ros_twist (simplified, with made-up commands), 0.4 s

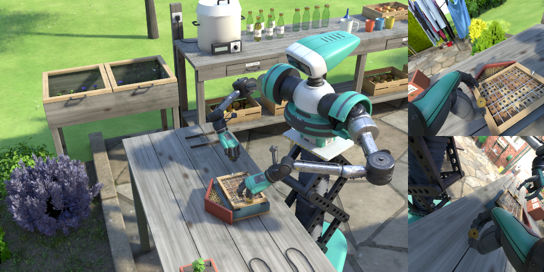R 312 -232 54, 0 0 -100, -3 100 0, 20, tips 15 27 124, 24 61 125, 6 62 125, -10 41 57, -21 41 52. L 485 105 132, -9 -34 -94, -91 41 -6, 52, tips 15 -14 124, 24 -80 126, 7 -80 125, -10 -40 66, -21 -39 59. Base. Camera 1414 1174 1263, -48 -71 -52, -82 57 -4

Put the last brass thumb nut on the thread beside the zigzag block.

right_twist: {linear: {x: 0.062, y: 0.084, z: 0.041}, angular: {x: 0.00, y: 0.00, z: 0.71}}
right_gripper: {position: 0.005}
right_thumb: {thumb_x: 0.000, thumb_y: 0.000, thumb_z: 0.000}
right_index: {index_x: 0.000, index_y: 0.000, index_z: 0.000}
right_middle: {middle_x: 0.000, middle_y: 0.000, middle_z: 0.000}
right_ring: {ring_x: 0.000, ring_y: 0.000, ring_z: 0.000}
right_little: {little_x: 0.000, little_y: 0.000, little_z: 0.000}
left_twist: {linear: {x: -0.002, y: 0.001, z: -0.014}, angular: {x: -0.37, y: 0.08, z: 0.27}}
left_gripper: {position: 0.052}
left_thumb: {thumb_x: 0.000, thumb_y: 0.000, thumb_z: 0.000}
left_index: {index_x: 0.000, index_y: 0.000, index_z: 0.000}
left_middle: {middle_x: 0.000, middle_y: 0.000, middle_z: 0.000}
left_ring: {ring_x: 0.000, ring_y: 0.000, ring_z: 0.000}
left_little: {little_x: 0.000, little_y: 0.000, little_z: 0.000}
cmd_vel: {linear: {x: 0.000, y: 0.000}, angular: {z: 0.000}}
